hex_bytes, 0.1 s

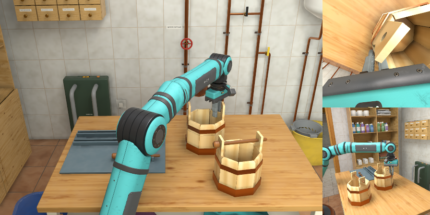R 226 703 1302, 0 100 0, -71 0 -70, 11. Camera 829, -1 46 89, 100 2 0

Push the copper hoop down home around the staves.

7F68067F3800800800FFF
